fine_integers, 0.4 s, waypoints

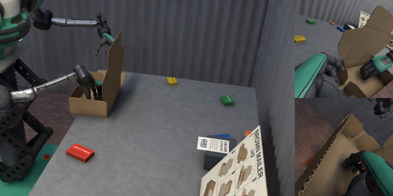R 430 -27 798, 13 1 -99, 0 100 1, 70, tips 15 4 125, 21 89 125, 4 89 125, -13 90 122, -27 92 108. L 403 228 911, -20 -86 -47, -97 23 0, 40, tips 15 -9 124, 15 -84 125, 6 -44 75, -10 -40 66, -22 -39 60. Base. Camera 899 -1416 1727, -14 84 -53, 98 18 4
43040,-2661,79827,64,30117,111,7028,1495,386,12472,2103,8900,12543,421,8929,12506,-1253,8952,12176,-2743,9157,10839,40282,22778,91075,13482,-17019,8059,3977,1501,-912,12432,1495,-8417,12537,584,-4359,7458,-1032,-4010,6576,-2169,-3897,6007,0,0,0

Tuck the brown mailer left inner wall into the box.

42977,-2732,78279,62,30084,115,6997,1500,398,12474,2105,8919,12545,424,8969,12516,-1251,8962,12174,-2738,9168,10844,40274,22780,91059,13478,-17020,8067,3912,1510,-926,12434,1572,-8417,12537,584,-4360,7481,-1042,-4022,6575,-2087,-3897,5947,3,-7,-4
